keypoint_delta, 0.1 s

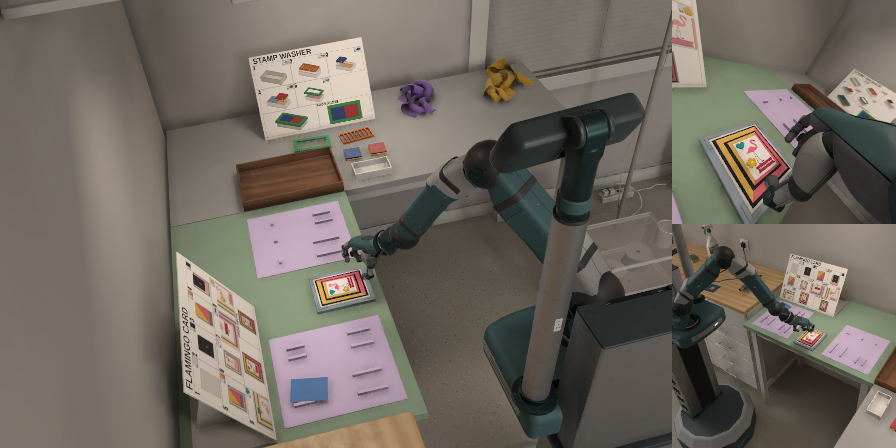R -58 1277 1237, -26 96 -6, -59 -11 80, 37, tips 14 11 115, 16 84 116, 6 44 73. Base. Camera 1360, -6 67 74, 100 9 0

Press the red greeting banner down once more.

R521489493470493488477490503t500498500i500501500m500500500 B500500500
